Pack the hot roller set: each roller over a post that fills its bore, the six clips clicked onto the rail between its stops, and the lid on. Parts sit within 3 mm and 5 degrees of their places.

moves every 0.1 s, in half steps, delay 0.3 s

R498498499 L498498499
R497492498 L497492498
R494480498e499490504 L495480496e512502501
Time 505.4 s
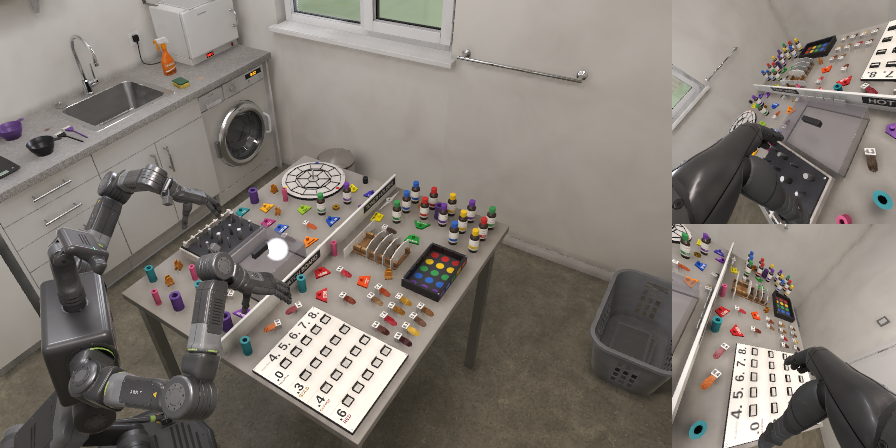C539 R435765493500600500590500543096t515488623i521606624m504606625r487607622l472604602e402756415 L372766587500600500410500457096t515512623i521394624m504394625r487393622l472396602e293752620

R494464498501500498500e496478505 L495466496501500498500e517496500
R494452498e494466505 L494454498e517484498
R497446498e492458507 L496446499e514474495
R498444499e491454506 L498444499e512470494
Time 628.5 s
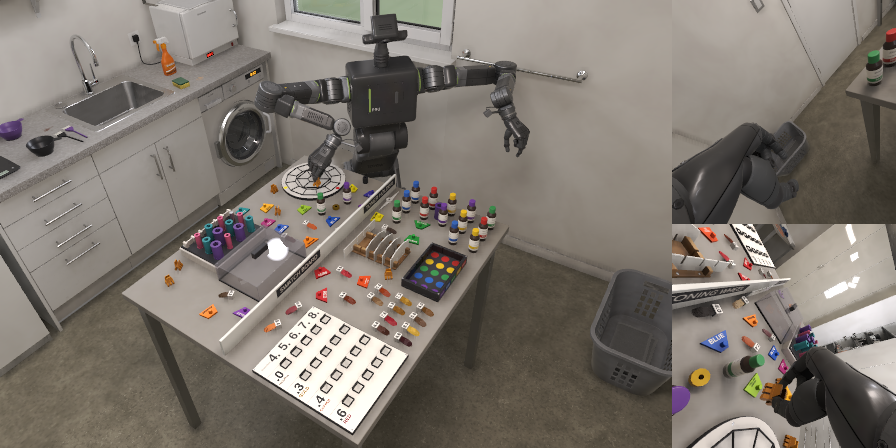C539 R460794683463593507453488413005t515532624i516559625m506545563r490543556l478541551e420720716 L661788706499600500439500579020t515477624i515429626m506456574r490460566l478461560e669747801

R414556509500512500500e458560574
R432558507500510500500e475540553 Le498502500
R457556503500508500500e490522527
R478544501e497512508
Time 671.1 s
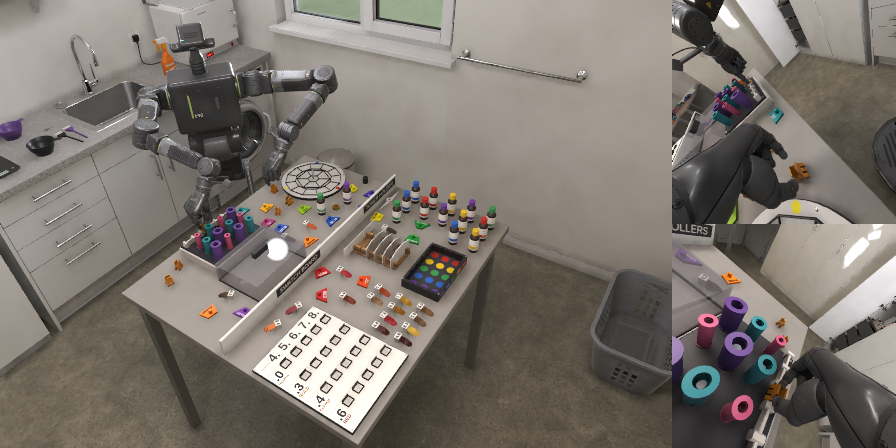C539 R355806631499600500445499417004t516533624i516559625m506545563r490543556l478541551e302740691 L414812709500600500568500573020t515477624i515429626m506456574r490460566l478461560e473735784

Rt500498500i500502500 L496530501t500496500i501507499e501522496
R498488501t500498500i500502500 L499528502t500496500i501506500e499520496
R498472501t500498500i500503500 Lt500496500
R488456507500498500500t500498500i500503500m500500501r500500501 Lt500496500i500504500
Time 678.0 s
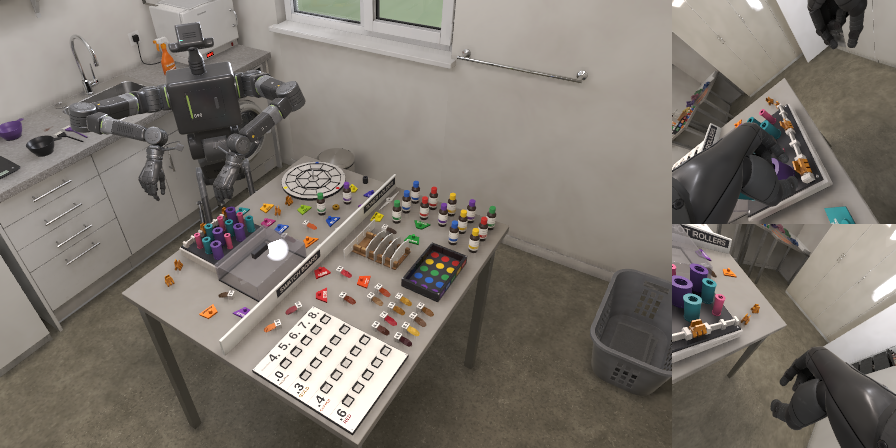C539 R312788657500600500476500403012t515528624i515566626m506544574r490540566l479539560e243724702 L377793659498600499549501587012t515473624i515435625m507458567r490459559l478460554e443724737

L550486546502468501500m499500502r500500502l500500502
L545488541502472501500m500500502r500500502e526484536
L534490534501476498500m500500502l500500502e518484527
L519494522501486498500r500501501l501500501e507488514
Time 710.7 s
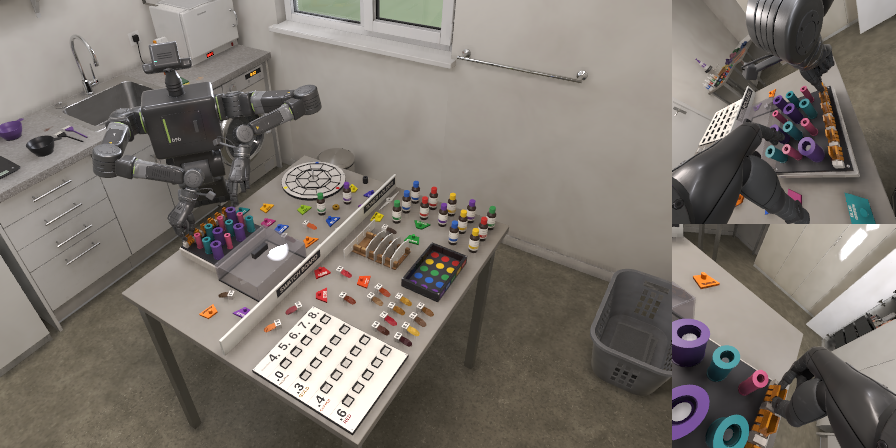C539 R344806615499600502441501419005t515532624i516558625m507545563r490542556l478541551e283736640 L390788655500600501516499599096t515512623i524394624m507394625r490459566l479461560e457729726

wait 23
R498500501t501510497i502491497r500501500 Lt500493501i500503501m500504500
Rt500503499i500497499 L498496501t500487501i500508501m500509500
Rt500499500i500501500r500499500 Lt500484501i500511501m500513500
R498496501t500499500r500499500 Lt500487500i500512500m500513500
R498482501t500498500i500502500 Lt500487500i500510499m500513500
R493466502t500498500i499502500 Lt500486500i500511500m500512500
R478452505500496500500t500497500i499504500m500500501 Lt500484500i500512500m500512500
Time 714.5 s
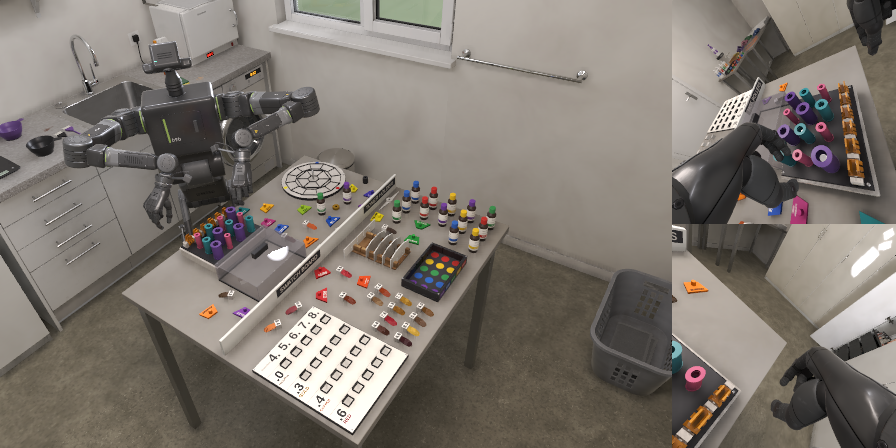C539 R323791618500600501455501411012t515528624i515566625m507543570r490540562l478539556e261726641 L393789646499600501501499600033t515477624i523428625m506429625r490459566l479461560e455729721

R413490516498480499500m500500501r500500502l500500502 L524504434500466500500t500502501i500500501m500500501r500500501l500500501
R431492511500484500500l500500502 L524504434498468499500
R448494507500488500500 L526506434498468499500
R472496505 L526506432499466498500t500501500e464498449
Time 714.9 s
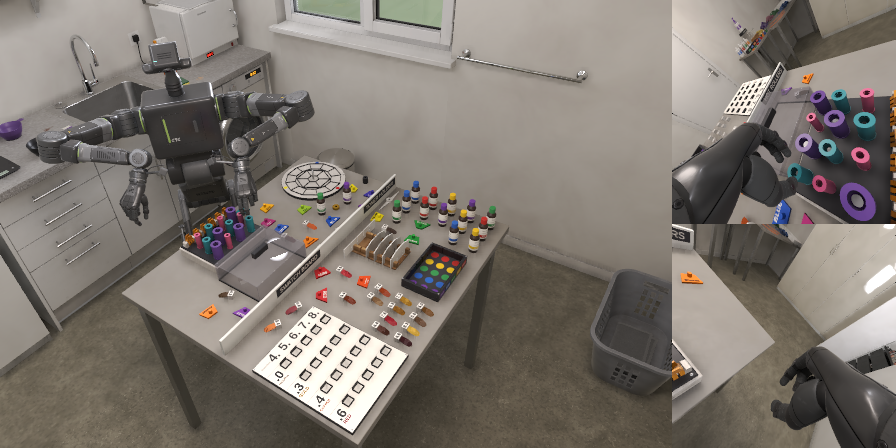C539 R301788622500600500471500404012t515527624i515566625m506543574r490540565l479539558e230725652 L399790630500600501474499597027t515473624i523431625m506432625r490460566l479461559e449728708

L526506434499466498500
L526504434498466499500
L526506434500466500500
L525504436500468500500
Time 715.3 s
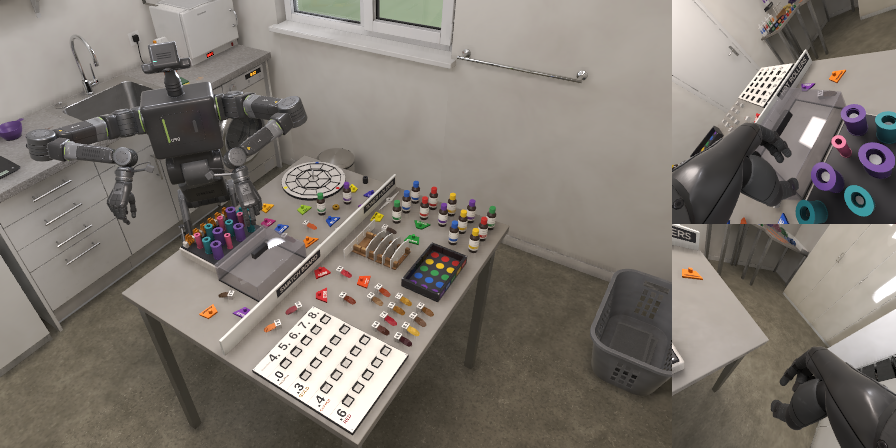C539 R294787622500600500476500403012t515527624i515566625m506543574r490540566l479539560e222727657 L403791617500600501455500589030t515476625i523430626m506431625r490459566l479461560e444729701

L523504436498468499500
L523504438498468499500e444510452
L522504440498470499500e441508451
L520504449499474498500
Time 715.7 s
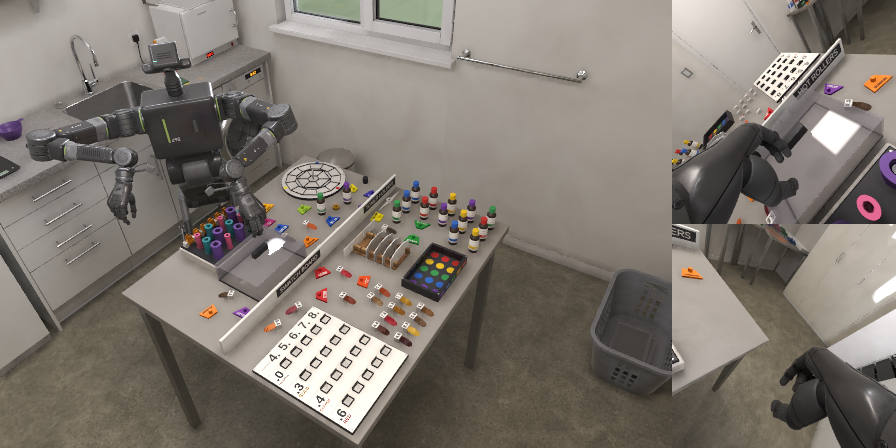C539 R294788622500600500476500403012t515527624i515566625m506543574r490540566l479539560e222727657 L409793601500600501433499574030t515476625i523430626m506431625r490459566l479461560e432731688

L517502459499478498500
L510500478
L506498493498496499500
L501498502
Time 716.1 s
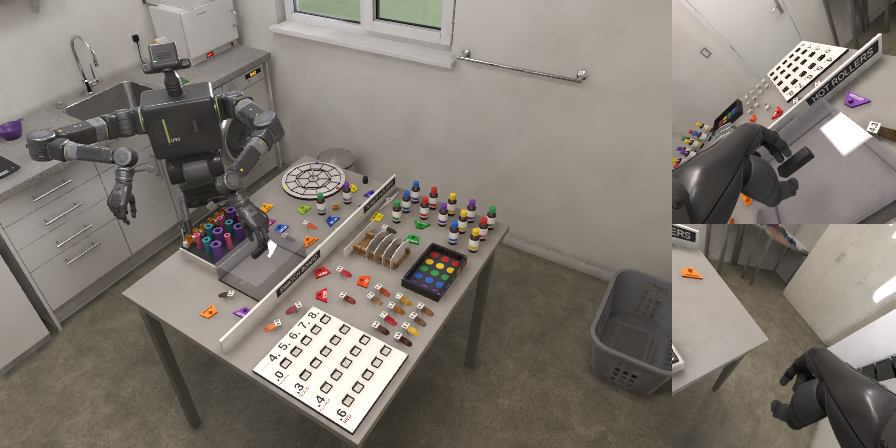C539 R294788622500600500476500403012t515527624i515566625m506543574r490540566l479539560e222727657 L413795591500600501421499561030t515476625i523430626m506431625r490459566l479461560e423733680

hold
L501498502500500500500
hold
L499498502
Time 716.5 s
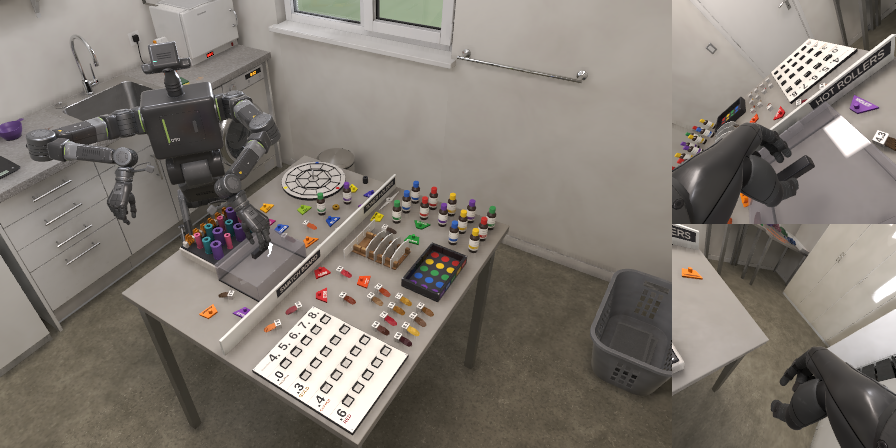C539 R294788622500600500476500403012t515527624i515566625m506543574r490540566l479539560e222727657 L414795589500600500419500558030t515476625i523430626m506431625r490459566l479461560e419734678

hold
hold
R503496505 L503496505
hold
L503498505
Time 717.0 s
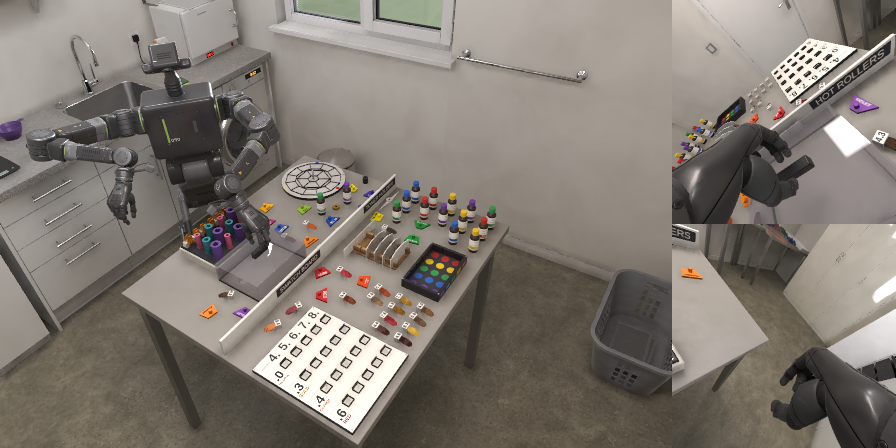C539 R294788622500600500476500403012t515527624i515566625m506543574r490540566l479539560e222727657 L414795589500600500418500558030t515476625i523430626m506431625r490459566l479461560e419734678

hold
hold
hold
L504506501t500494500i500507500m500505500
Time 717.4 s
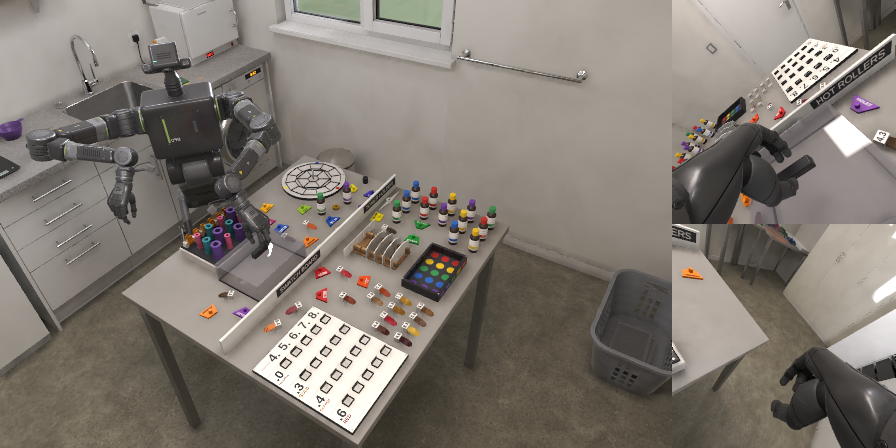C539 R294787622500600500476500403012t515527624i515566625m506543574r490540566l479539560e222727657 L414794589500600500418500558030t515476625i523430626m506431625r490459566l479461560e420734678

L506518502
L506532502i500507500m500506500
L503538503t500495500i500507500m500506500
L501526502t500496500i500507500m500506500
Lt500495500i500502499m500506500
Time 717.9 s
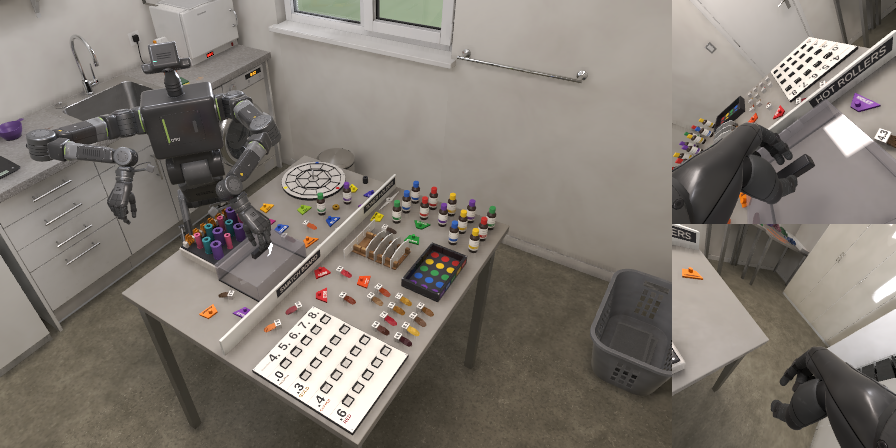C539 R294787622500600500476500403012t515527624i515566625m506543574r490540566l479539560e222727657 L415798589500600500418500558019t515470625i523437626m506436626r490459566l479461560e420737678

L499500504t500495498i500504498m500502499r500500499
Lt501486495i499507497m499504497r500500497l500500498
Lt502480492i498511496m499508495
Lt502480493i498512496r500500497l501500497
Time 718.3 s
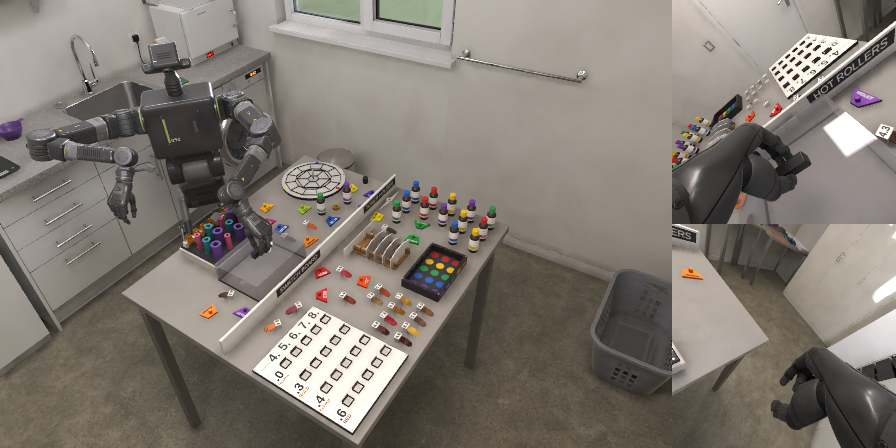C539 R294787623500600500476500403012t515527624i515566625m506543574r490540566l479539560e222727657 L415802589500600500418500558015t515470625i524440626m507440626r490459566l479461560e420738678

Lm500509496r500500497
R501498502 Ll501499497
L501494502r500500497
L502486501l500500498
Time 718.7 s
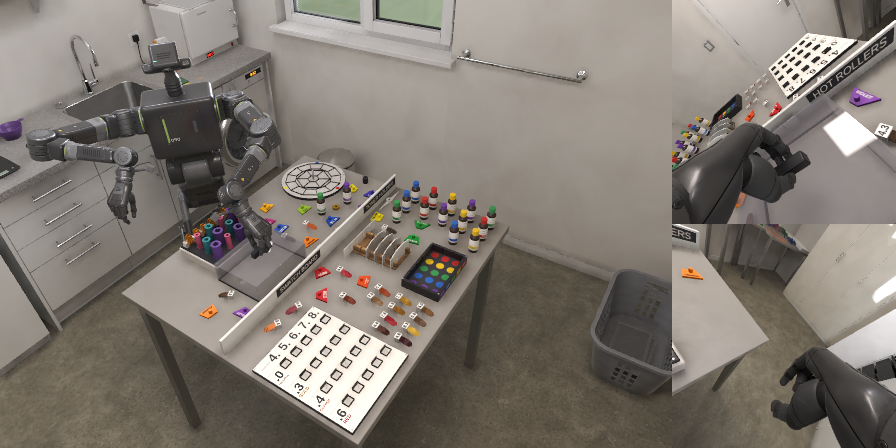C539 R294787622500600500476500403012t515527624i515566625m506543574r490540566l479539560e222727657 L415802589500600500418500558013t515468624i524440626m506440625r490459563l479461557e420739678

L502464501r499500497l500500498
L499440502
Re500498500 L499414504r500499497l500499498e499456504
L496400507e497446505
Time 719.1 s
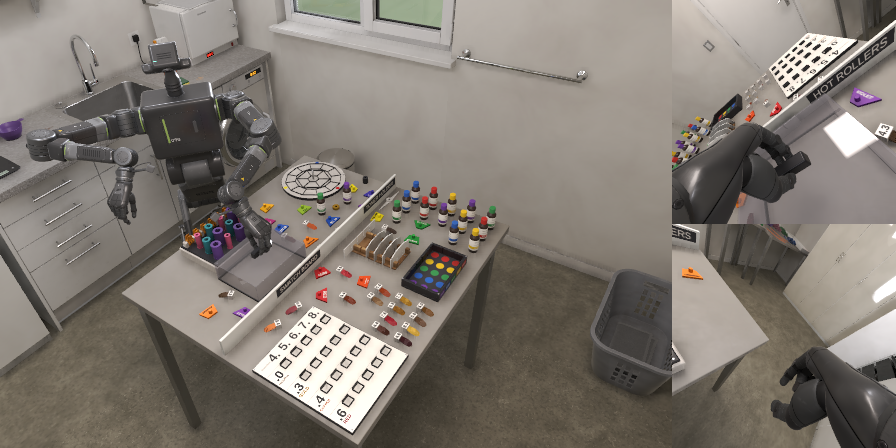C539 R294788622500600500476500403012t515527624i515566625m506543574r490540566l479539560e222727657 L415801589500600501418500558013t515468624i525441626m507440625r491460560l479460554e420738678

L485396517
L470402529t503480493r499499499l500499499
L450420547
L435442559
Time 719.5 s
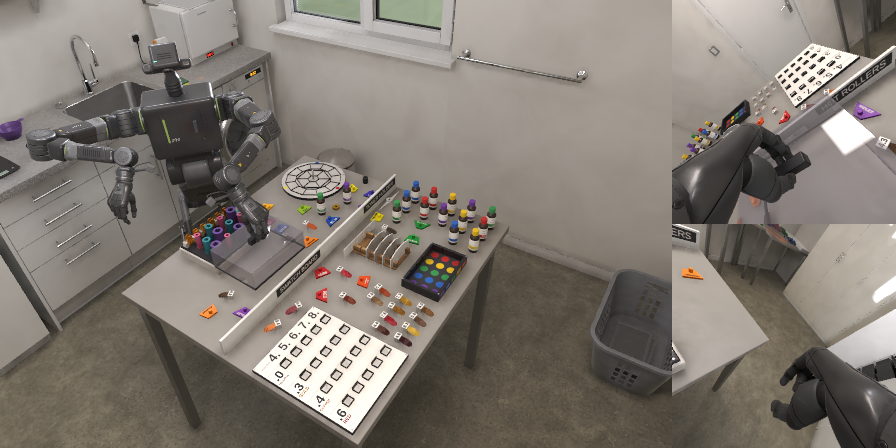C539 R294788623500600500476500403012t515527624i515566625m506543574r490540566l479539560e222726657 L414784589500600500418500558013t515468624i525441626m507440625r490459557l479459552e420730679

L424464567r500499499e507468514
L421478570e501470511
L418492574
L421504572
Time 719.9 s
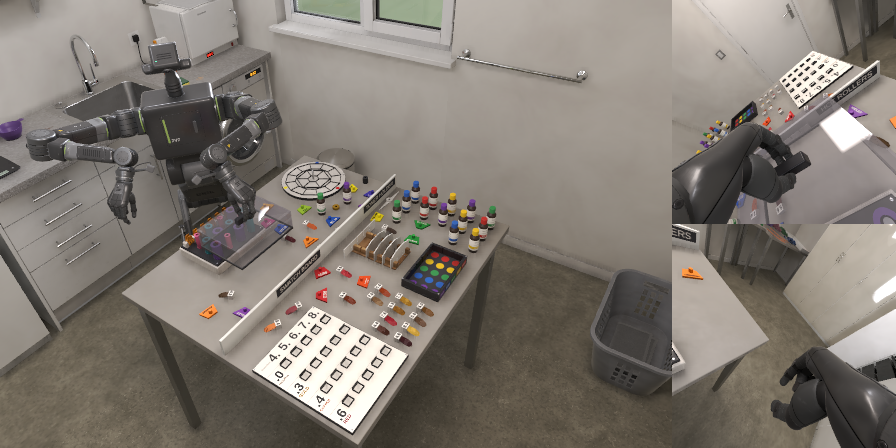C539 R294787622500600500476500403012t515527624i515566625m506543574r490540566l479539560e222726657 L403770599501600500419501558013t515468624i525441626m507440625r490458556l478458551e422721683

L421516570
L424528567e484500490
L435542559e479508484
L450552547e484518483
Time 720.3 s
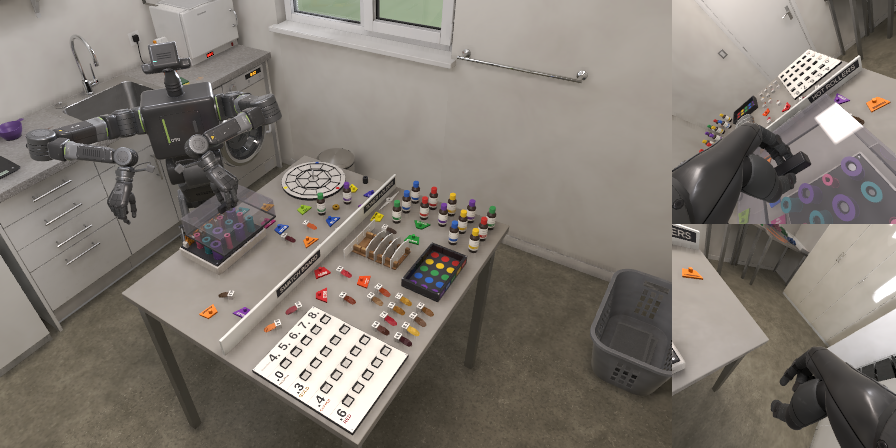C539 R294787622500600500476500403012t515527624i515566625m506543574r490540566l479539560e222726657 L384770615501600500419501558013t515468624i525441626m507440625r490458556l478458551e422717684

L472556528e490526485
L491546510e496522491
L501526502
hold
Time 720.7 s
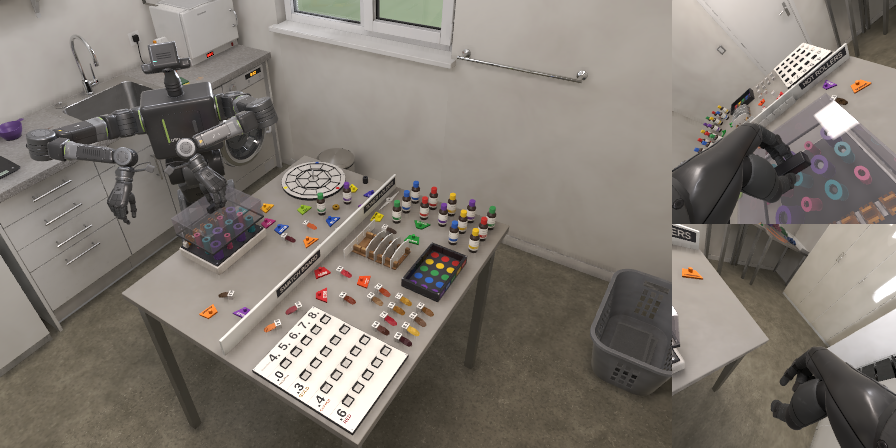C539 R294787622500600500476500403012t515527624i515566625m506543574r490540566l479539560e222726657 L374779624501600500418501558013t515468624i525441626m507440625r490458556l478458551e419718682

L501496504
hold
hold
L504502501500496500500
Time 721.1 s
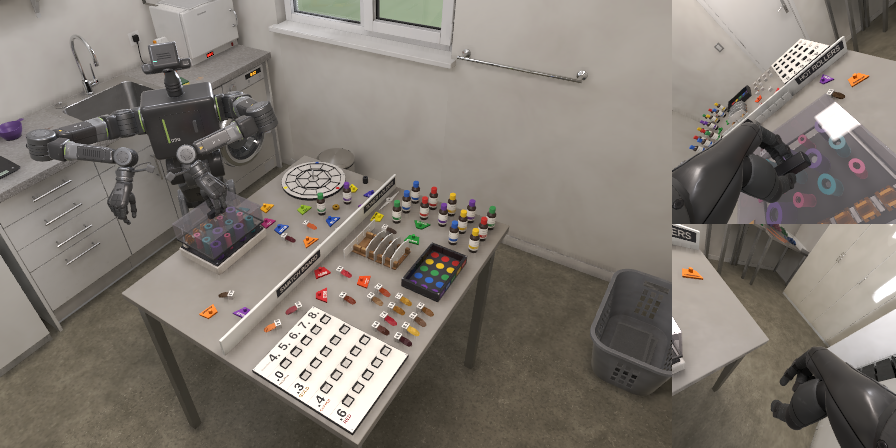C539 R294787622500600500476500403012t515527624i515566625m506543574r490540566l479539560e223726657 L373784624500600500418500558013t515468624i525441626m507440625r490458556l478458551e419721680

L506508500500494500500
L504520499500494500500
L502526501
L501524502
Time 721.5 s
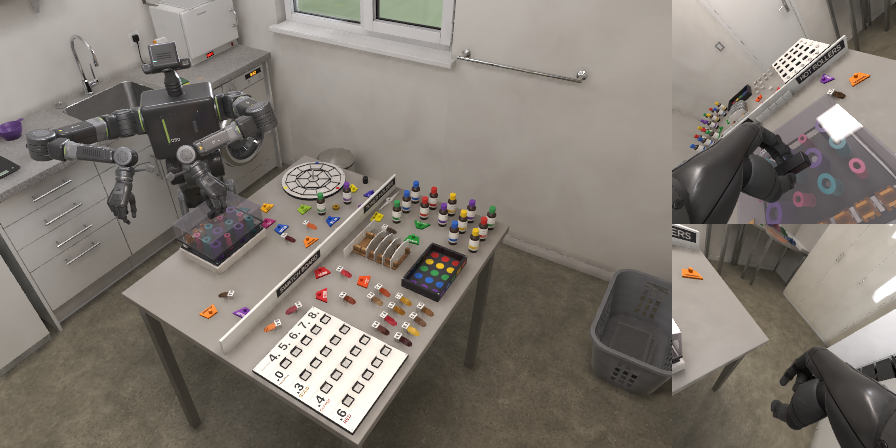C539 R294787622500600500476500403012t515527624i515566625m506543574r490540566l479539560e222726657 L374785624500600500418500557013t515468624i525441626m507440625r490458556l478458551e419722680

L501518504t504480493r500499500
L501512504
L501510502
L501508502
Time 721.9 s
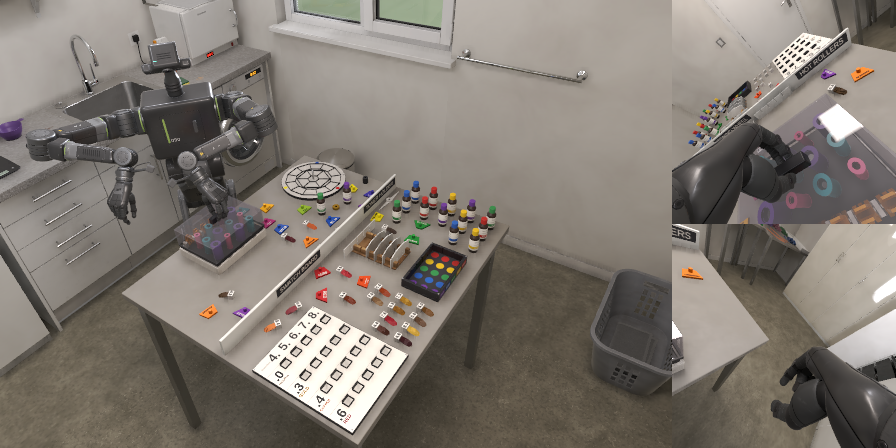C539 R294788622500600500476500403012t515527624i515566625m506543574r490540566l479539560e222726657 L374791624501600501416500555013t515468624i525441626m507440625r490457556l478458551e418725679

L501506502
hold
hold
Lt502490497i498506498m499504498
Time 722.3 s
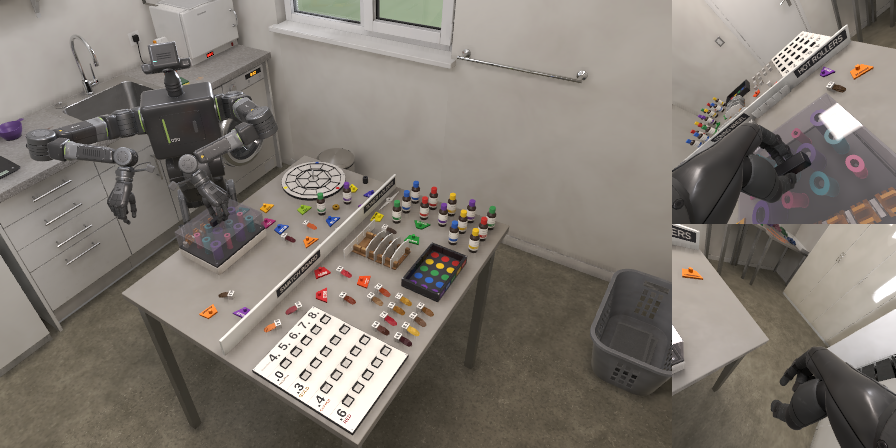C539 R294787622500600500476500403012t515527624i515566625m506543574r490540566l479539560e222726657 L374793624500600500417500555013t516468624i525441626m507440625r490457556l478458551e418727678

Lt500501500i500501500m500501500
Li500499500m500499500
Lt500501500i500498500m500498500
Lt500501500i500498500m500497500
L501496502t500502500i500498500
L503480503
L505464503t500501500i500497500r500501502l500501501
L517452515499502502500t500499500r500503503l501502503e516472517
L532452527499504502500i499499500r500503505l501502506e537470531
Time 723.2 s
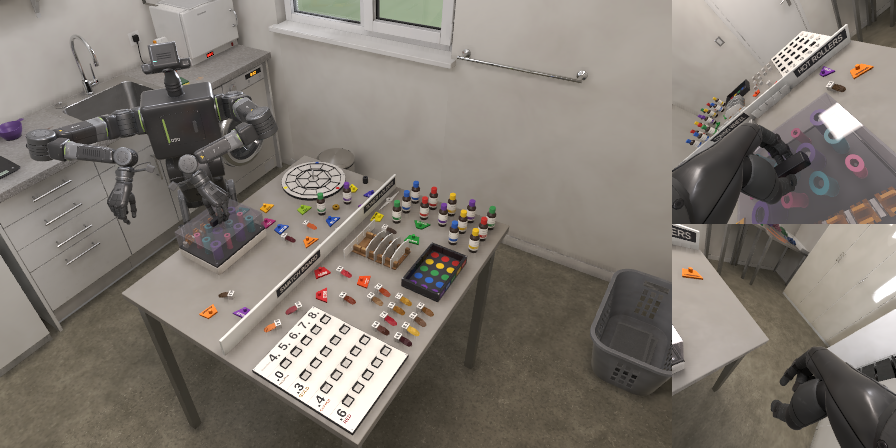C539 R294788622500600500476500403012t515527624i515566625m506543574r490540566l479539560e222726657 L374793624501600501417500555019t515471624i525438626m507436625r490457556l478458551e418726679

L556464548500508500500r500501506l500500504e561472549
L575480561500510500500r500500505l500500502
L583494568500512500500r500501503l500500502
R501496502499500502500 L583498568500512500500r500500502
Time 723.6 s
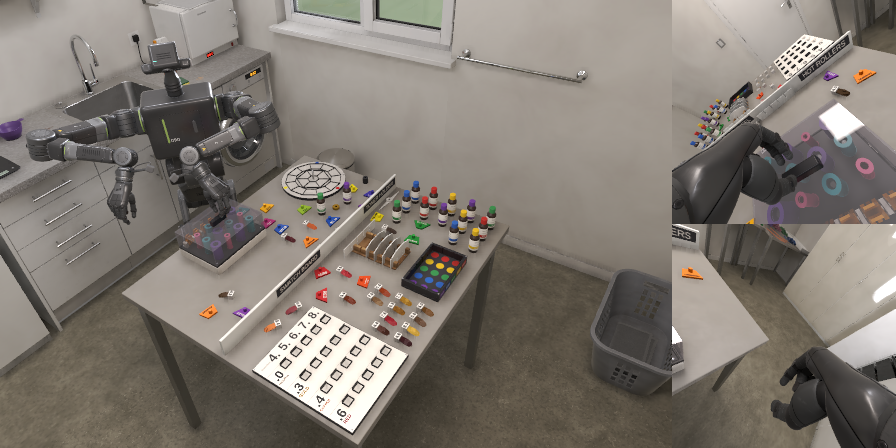C539 R294787622500600500476500403012t515527624i515566625m506543574r490540566l479539560e223726657 L378784628500600500418500557020t515471624i524435626m507436625r490460560l479461555e426721685

L583504570500510500500r500500502
L581506569500510500500l500500502e572512596
L581510569500510500500e567516605
L580510567500510500500e560520611
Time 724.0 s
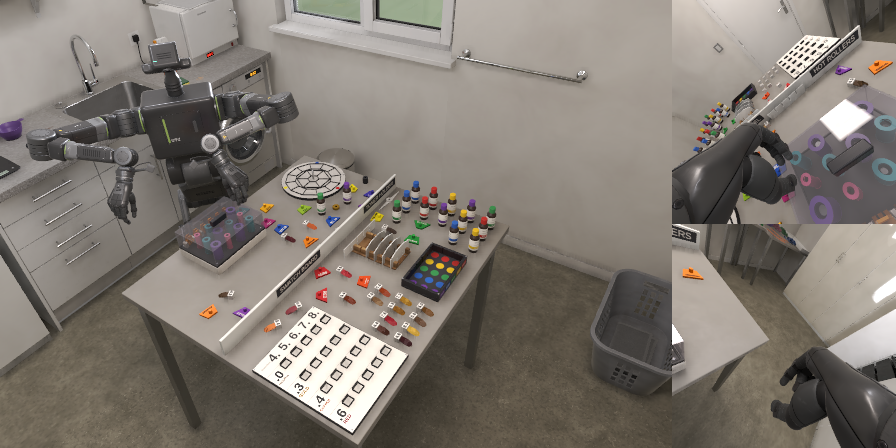C539 R294787623500600500476500403012t515527624i515566625m506543574r490540566l479539560e223726657 L393783639500600500422500563020t515471624i524436626m507436625r490460564l478460558e439721697

L574512563502510499500e548530606
L568510557502510499500e542536606
L554508545500508500500e524528587
L541506534
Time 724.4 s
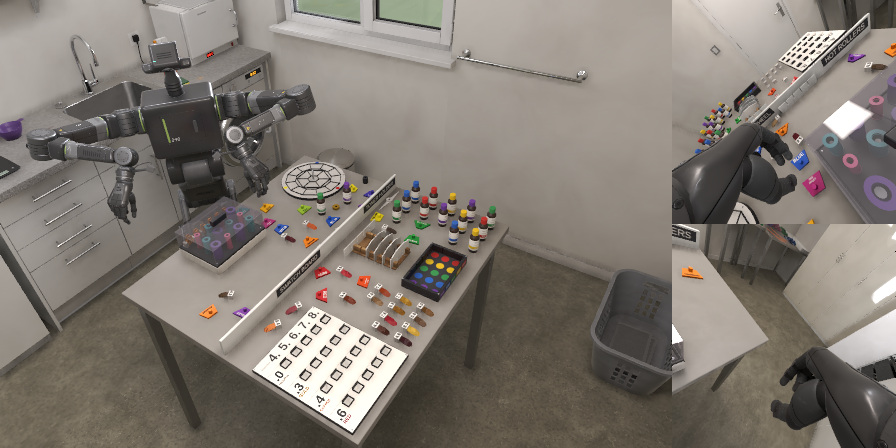C539 R294787623500600500476500403012t515527624i515566625m506543574r490540566l479539560e223726657 L412785655500600500427500569020t515471624i524436626m507436625r490460566l478460559e456726725

L520502518500502500500
L505500505
hold
hold
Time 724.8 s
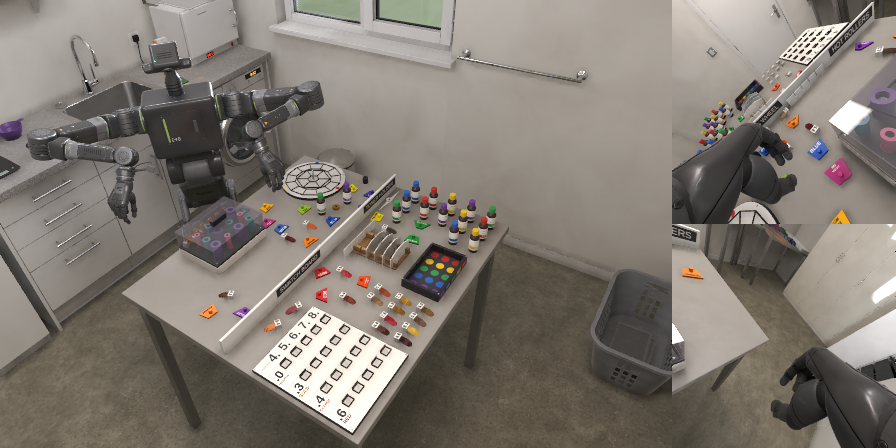C539 R295787623500600500476500403012t515527624i515566625m506543574r490540566l479539560e223726657 L422787663500600500431500572020t515471624i524436626m507436625r490460566l478460559e460731738

hold
L500498500
hold
L501498498
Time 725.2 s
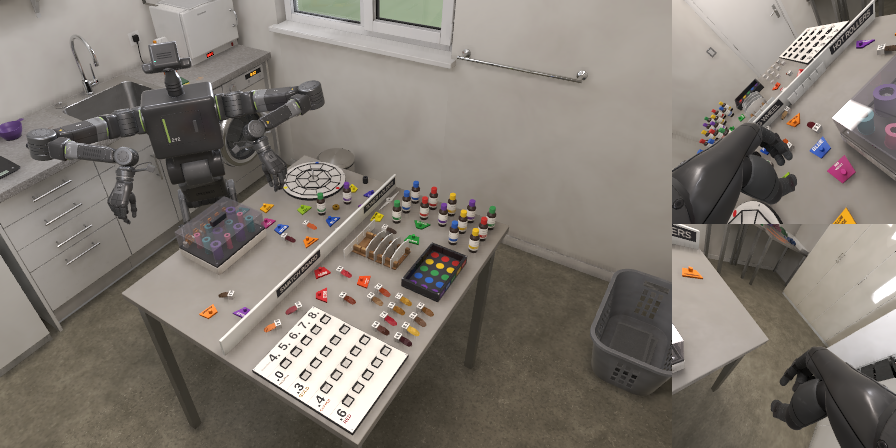C539 R294787623500600500476500403012t515527624i515566625m506543574r490540566l479539560e223726657 L423787664500600500431500572020t515471624i524436626m507436625r490460566l478460559e460731739

hold
hold
hold
hold
hold
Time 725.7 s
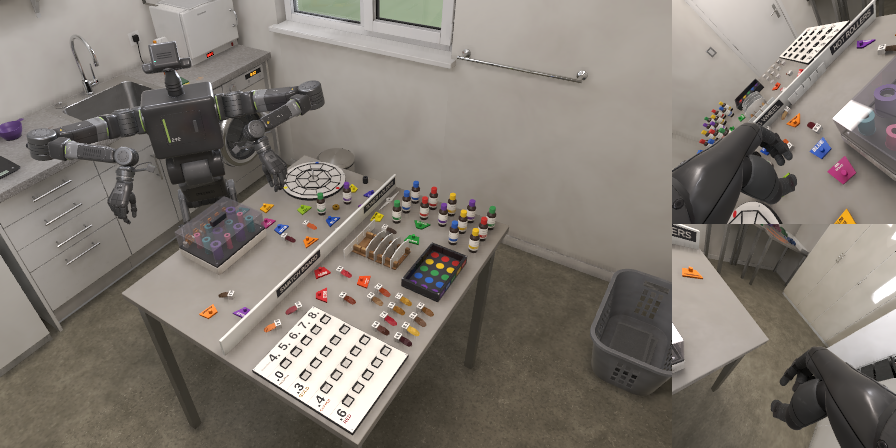C539 R294787623500600500476500403012t515527624i515566625m506543574r490540566l479539560e223726657 L423787663500600500431500572020t515471624i524436626m507436625r490460566l478460559e460731739

hold
hold
hold
hold
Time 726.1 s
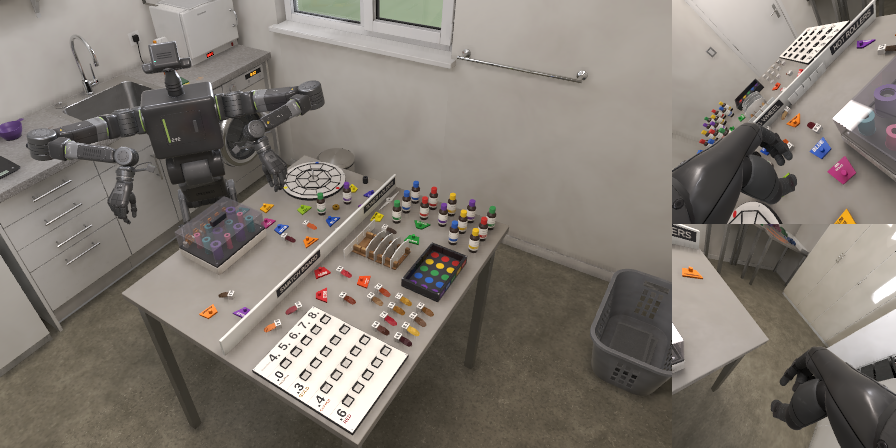C539 R294787623500600500476500403012t515527624i515566625m506543574r490540566l479539560e223726657 L423787663500600500431500572020t515471624i524436626m507436625r490460566l478460559e460731739

hold
hold
hold
hold
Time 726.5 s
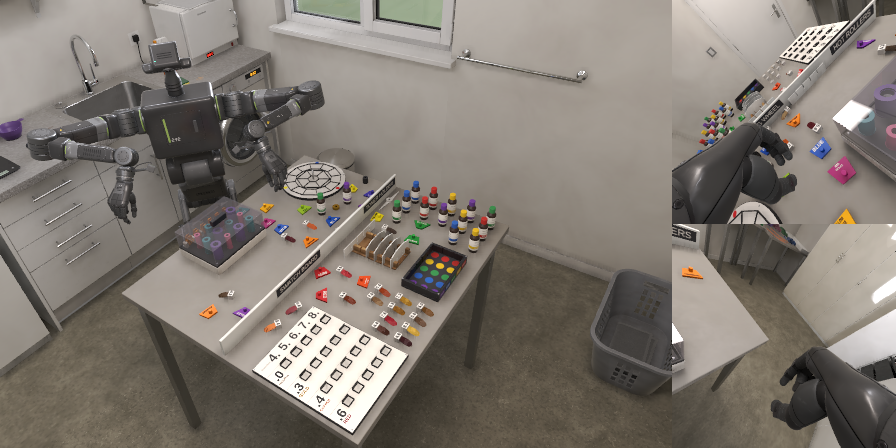C539 R294787623500600500476500403012t515527624i515566625m506543574r490540566l479539560e223726657 L423787663500600500431500572020t515471624i524436626m507436625r490460566l478460559e460731739

done
